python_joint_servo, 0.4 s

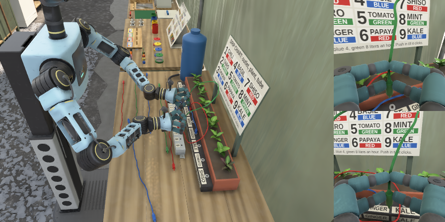R joints 33 38 -75 100 123 57 17, 577 -117 173, 99 10 0, 10 -99 0, 0, tips 19 -6 108, 19 7 109, -19 11 108, -19 -12 108. L joints 42 28 -79 89 126 45 17, 619 31 186, 96 -29 -1, -29 -96 -1, 0, tips 19 6 109, 19 -7 109, -19 -11 108, -19 12 108. Torso joints 790. Base. Camera 376 -958 926, 9 77 -63, 100 -9 3
right.servo_j([0.568, 0.672, -1.305, 1.752, 2.147, 0.996, 0.292])
right.gripper.move(0.000)
right.move_thumb(0.019, -0.006, 0.108)
right.move_index(0.019, 0.007, 0.109)
right.move_middle(-0.019, 0.011, 0.108)
right.move_ring(-0.019, -0.012, 0.108)
left.servo_j([0.741, 0.495, -1.372, 1.551, 2.195, 0.792, 0.303])
left.gripper.move(0.000)
left.move_thumb(0.019, 0.006, 0.109)
left.move_index(0.019, -0.007, 0.109)
left.move_middle(-0.019, -0.011, 0.108)
left.move_ring(-0.019, 0.012, 0.108)
torso.move(0.790)
base.move(0.000, 0.000, 0.000)

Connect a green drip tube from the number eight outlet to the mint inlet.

right.servo_j([0.512, 0.556, -1.368, 1.499, 1.961, 1.004, 0.498])
right.move_thumb(0.019, -0.002, 0.106)
right.move_index(0.019, 0.000, 0.103)
right.move_middle(-0.019, 0.005, 0.104)
right.move_ring(-0.019, -0.006, 0.105)
left.servo_j([0.701, 0.344, -1.424, 1.246, 1.968, 0.775, 0.558])
left.move_thumb(0.019, 0.001, 0.105)
left.move_index(0.019, 0.001, 0.103)
left.move_middle(-0.019, -0.004, 0.104)
left.move_ring(-0.019, 0.005, 0.104)
